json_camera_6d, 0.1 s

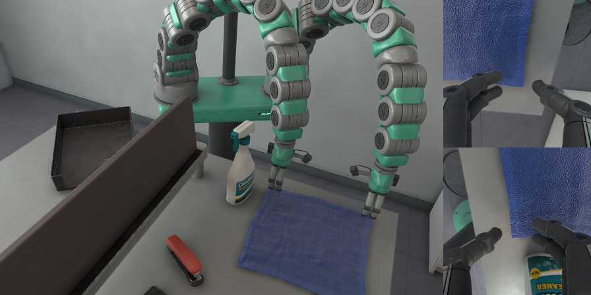R 176 105 1135, -3 79 61, -37 56 -74, 40, tips 0 -29 145, 12 28 147, -12 28 147. L 429 172 1058, -3 79 61, 37 -55 74, 40, tips 0 29 145, 12 -28 146, -12 -28 146. Camera 814, 3 -79 -61
{"right": {"position": [0.176, 0.105, 1.135], "rotation": [0.928, 0.251, -0.277, -0.372, 0.557, -0.742], "gripper": 0.040, "thumb": [0.000, -0.029, 0.145], "index": [0.012, 0.028, 0.147], "middle": [-0.012, 0.028, 0.147]}, "left": {"position": [0.429, 0.172, 1.058], "rotation": [-0.927, -0.252, 0.277, 0.373, -0.554, 0.745], "gripper": 0.040, "thumb": [0.000, 0.029, 0.145], "index": [0.012, -0.028, 0.146], "middle": [-0.012, -0.028, 0.146]}}

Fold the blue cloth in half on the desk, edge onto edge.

{"right": {"position": [0.176, 0.107, 1.137], "rotation": [0.928, 0.249, -0.276, -0.370, 0.558, -0.743], "gripper": 0.040, "thumb": [0.000, -0.030, 0.146], "index": [0.012, 0.028, 0.147], "middle": [-0.012, 0.028, 0.147]}, "left": {"position": [0.429, 0.174, 1.061], "rotation": [-0.928, -0.251, 0.276, 0.371, -0.554, 0.745], "gripper": 0.040, "thumb": [0.000, 0.030, 0.146], "index": [0.012, -0.028, 0.146], "middle": [-0.012, -0.028, 0.146]}}
